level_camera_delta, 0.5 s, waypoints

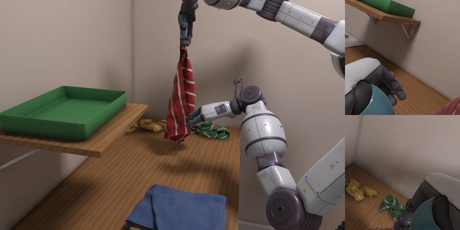R 55 133 1334, -4 99 -16, 20 17 97, 0, tips 19 47 153, 29 61 154, 6 59 153. L 119 437 1175, -44 64 63, 82 0 58, 59, tips 21 -18 153, 30 -98 155, 6 -97 155. Base. Camera 669, 1 33 94, 100 -4 0

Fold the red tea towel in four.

R501501500499504500500t504515495i500489496m500498499 L499502504500499500499t500500500i500500500m500501500 B500500500
